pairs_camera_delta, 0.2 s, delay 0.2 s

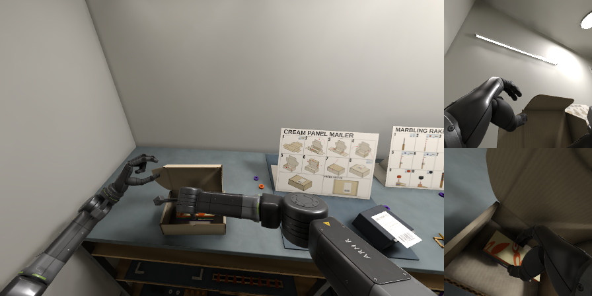R -112 252 697, 0 82 58, 0 -58 82, 45, tips 14 15 124, 23 76 125, 6 76 125, -10 43 56, -22 42 50. L -243 76 619, 90 -11 42, 7 99 13, 39, tips 15 -22 124, 24 -77 125, 6 -75 125, -10 -41 62, -22 -40 56. Base. Head 0 35. Camera 650, 0 -82 -57

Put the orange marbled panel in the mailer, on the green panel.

R: position x=+1 y=+3 z=+2 rotation rx=-0.2 ry=+0.0 rz=-0.1 grip=-15 thumb thumb_x=+1 thumb_y=+27 thumb_z=-6 index index_x=+0 index_y=-14 index_z=-3 middle middle_x=+0 middle_y=-13 middle_z=-3 ring ring_x=+0 ring_y=+0 ring_z=+0 little little_x=+0 little_y=+0 little_z=+0 | L: position x=-17 y=-12 z=+21 rotation rx=-18.3 ry=-1.4 rz=-0.4 grip=+1 thumb thumb_x=+0 thumb_y=+3 thumb_z=+0 index index_x=+0 index_y=+2 index_z=+0 middle middle_x=+0 middle_y=+0 middle_z=+0 ring ring_x=+0 ring_y=+0 ring_z=+3 little little_x=+1 little_y=+0 little_z=+3 | base forward=+0 left=+0 turn_left=+0.0
